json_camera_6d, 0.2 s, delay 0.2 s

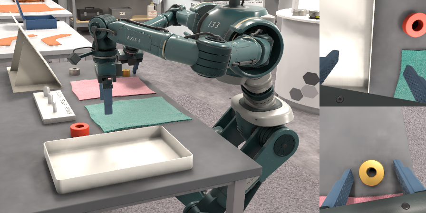R -152 -157 1888, -21 68 70, 91 -13 40, 68. L -149 -11 1158, -1 94 34, -23 -33 91, 110. Base. Camera 1316, 1 -94 -34
{"right": {"position": [-0.152, -0.157, 1.888], "rotation": [-0.365, -0.718, 0.593, 0.908, -0.134, 0.397], "gripper": 0.068}, "left": {"position": [-0.149, -0.011, 1.158], "rotation": [-0.974, 0.064, -0.218, -0.227, -0.334, 0.915], "gripper": 0.110}, "base": [0.000, 0.000, 0.000]}

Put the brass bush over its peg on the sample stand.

{"right": {"position": [-0.152, -0.155, 1.888], "rotation": [-0.367, -0.717, 0.593, 0.907, -0.133, 0.400], "gripper": 0.028}, "left": {"position": [-0.149, -0.011, 1.158], "rotation": [-0.974, 0.064, -0.218, -0.227, -0.334, 0.915], "gripper": 0.110}, "base": [0.000, 0.000, 0.000]}
